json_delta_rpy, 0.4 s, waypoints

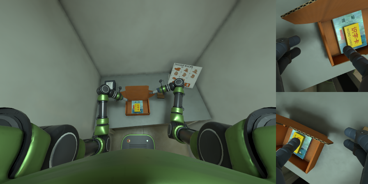R 542 -158 988, 31 47 -83, 50 -82 -28, 78, tips 0 -49 146, 12 47 146, -12 47 146. L 469 144 972, 25 -16 -95, -36 -93 7, 76, tips 0 47 145, 12 -46 146, -12 -46 146. Base. Head 0 60. Camera 101 -1 1743, 50 0 -87, 0 -100 0

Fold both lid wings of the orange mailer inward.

{"right": {"position": {"x": 1.3, "y": 0.3, "z": 1.7}, "rotation": {"roll": 0.3, "pitch": -0.3, "yaw": 0.7}, "grip": 0.61, "thumb": {"thumb_x": 0.0, "thumb_y": 0.8, "thumb_z": 0.0}, "index": {"index_x": 0.0, "index_y": -0.2, "index_z": 0.0}, "middle": {"middle_x": 0.0, "middle_y": -0.1, "middle_z": 0.0}}, "left": {"position": {"x": 62.2, "y": 26.5, "z": 18.3}, "rotation": {"roll": -16.4, "pitch": -7.9, "yaw": -4.0}, "thumb": {"thumb_x": 0.0, "thumb_y": 0.3, "thumb_z": 0.0}, "index": {"index_x": 0.0, "index_y": -0.3, "index_z": 0.0}, "middle": {"middle_x": 0.0, "middle_y": -0.4, "middle_z": 0.0}}}
